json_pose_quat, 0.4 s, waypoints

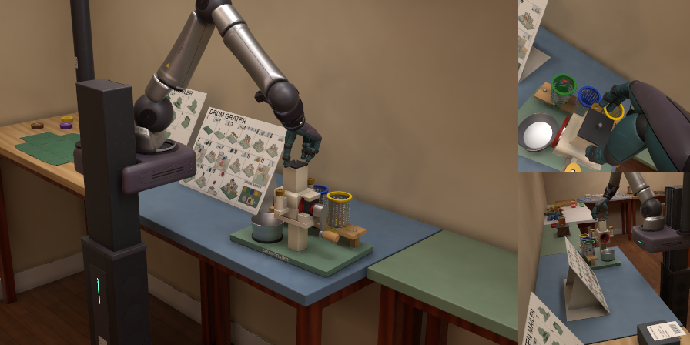R 266 -373 1165, -1 18 -98, 100 3 0, 63, tips 15 8 124, 24 85 125, 6 86 126, -10 40 64, -21 39 59. Base. Camera -1077 -1640 1759, 65 69 -32, 73 -69 0
{"arm": {"position": [0.266, -0.373, 1.165], "rotation": [0.065, -0.693, -0.715, -0.063], "gripper": 0.063, "thumb": [0.015, 0.008, 0.124], "index": [0.024, 0.085, 0.125], "middle": [0.006, 0.086, 0.126], "ring": [-0.010, 0.040, 0.064], "little": [-0.021, 0.039, 0.059]}, "base": [0.000, 0.000, 0.000]}

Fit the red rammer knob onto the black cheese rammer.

{"arm": {"position": [0.303, -0.354, 1.206], "rotation": [0.059, -0.634, -0.769, -0.058], "index": [0.024, 0.086, 0.125], "ring": [-0.010, 0.040, 0.066]}}
